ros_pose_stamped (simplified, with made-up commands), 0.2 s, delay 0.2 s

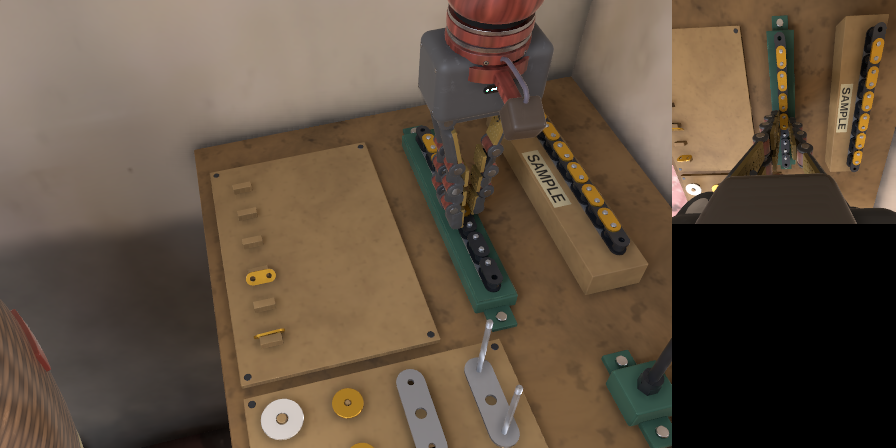R 591 -134 810, 0 1 -100, 90 -43 -1, 12. Base. Camera 249 -407 1281, 37 53 -76, 78 -62 -6
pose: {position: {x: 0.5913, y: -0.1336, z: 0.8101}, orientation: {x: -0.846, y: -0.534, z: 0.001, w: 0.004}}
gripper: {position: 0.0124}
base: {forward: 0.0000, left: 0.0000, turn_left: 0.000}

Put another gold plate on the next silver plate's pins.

pose: {position: {x: 0.5909, y: -0.1342, z: 0.8085}, orientation: {x: -0.846, y: -0.534, z: -0.001, w: 0.000}}
gripper: {position: 0.0274}
